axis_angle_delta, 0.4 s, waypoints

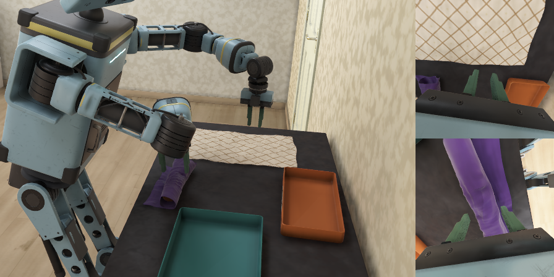R 305 42 68, 13 -2 -99, -98 16 -13, 70. L 554 282 162, 0 0 -100, 99 -16 1, 28. Base. Camera 536 -1443 827, -8 92 -39, 99 11 5

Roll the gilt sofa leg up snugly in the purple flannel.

right position: 1.4 -0.1 -1.6; rotation: 0.16 0.99 0.01 25.1
left position: 0.0 0.0 0.0
base: 0.0 0.0 0.0
